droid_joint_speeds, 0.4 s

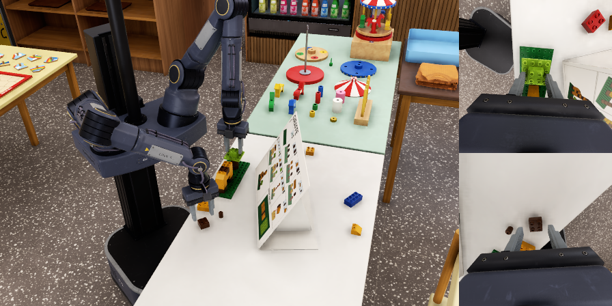R joints 6 68 34 92 -69 57 -100, 477 -37 54, 0 -1 -100, -22 -98 1, 52. L joints 2 29 -8 137 -56 19 -13, 298 237 98, 0 0 -100, 85 53 0, 42. Torso joints 550. Base. Camera 1469 -619 1118, -66 47 -58, 61 79 -5

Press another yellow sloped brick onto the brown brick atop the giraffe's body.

[0.00, 0.00, 0.00, -0.01, 0.00, 0.00, -0.01, 0.53, 0.65, -0.22, 0.20, -0.29, 0.51, 0.27, -0.77, 0.62, 0.000, 0.000, 0.000, 0.000]
